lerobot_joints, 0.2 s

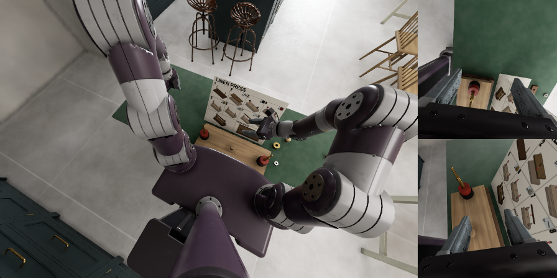R joints -3 10 49 108 85 48 18, 351 -11 237, 7 74 -67, 100 -9 0, 61. L joints 39 8 14 119 0 38 -128, 306 384 309, 0 0 -100, 100 1 0, 92. Torso joints 809. Base. Camera -9 26 858, 32 16 -93, 45 -89 0
{"right_j1.pos": -2.5, "right_j2.pos": 9.7, "right_j3.pos": 48.5, "right_j4.pos": 108.5, "right_j5.pos": 85.5, "right_j6.pos": 47.7, "right_j7.pos": 18.3, "right_grip.pos": 65, "left_j1.pos": 38.6, "left_j2.pos": 8.4, "left_j3.pos": 13.8, "left_j4.pos": 119.0, "left_j5.pos": 0.2, "left_j6.pos": 38.4, "left_j7.pos": -127.9, "left_grip.pos": 98, "t1.pos": 808.7, "forward.pos": 0.0, "left.pos": 0.0, "turn_left.pos": 0.0}

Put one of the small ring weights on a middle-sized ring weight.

{"right_j1.pos": 7.0, "right_j2.pos": 9.7, "right_j3.pos": 46.3, "right_j4.pos": 109.2, "right_j5.pos": 80.1, "right_j6.pos": 48.7, "right_j7.pos": 20.5, "right_grip.pos": 65, "left_j1.pos": 38.5, "left_j2.pos": 8.4, "left_j3.pos": 13.9, "left_j4.pos": 119.1, "left_j5.pos": 0.1, "left_j6.pos": 38.4, "left_j7.pos": -127.8, "left_grip.pos": 98, "t1.pos": 808.7, "forward.pos": -0.1, "left.pos": 0.0, "turn_left.pos": 0.0}
